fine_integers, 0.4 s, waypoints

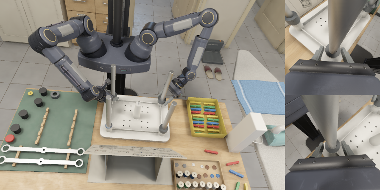R 346 8 76, -53 46 -71, 65 76 1, 60. L 351 311 76, 39 -59 -71, -83 -55 0, 59. Base. Camera 1086 65 1061, -61 10 -79, 0 99 13
34614,804,7642,-8264,-22363,-3508,6037,35083,31125,7617,23025,-12317,9457,5925,0,0,0

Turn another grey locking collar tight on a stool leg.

34554,827,7652,-9424,-22026,-3900,4637,35154,31079,7605,22132,-13350,9108,4634,18,-4,5
